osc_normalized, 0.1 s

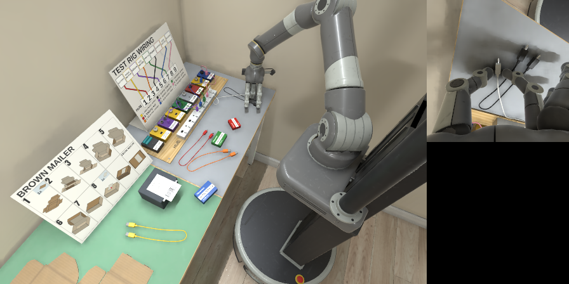R 556 -312 826, -1 0 -100, -59 81 0, 18, tips 0 -22 176, 30 124 157, 0 19 178, -30 125 157. Base. Camera 64 595 1777, 37 -44 -82, -76 -65 0

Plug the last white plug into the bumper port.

[-0.001, 0.002, -0.008, 0.000, 0.000, 0.000, 0.77, 0.000, 0.000, 0.000, 0.000, 0.000, 0.000, 0.000, 0.000, 0.000, 0.000, 0.000, 0.000, 0.000, 0.000, 0.000]
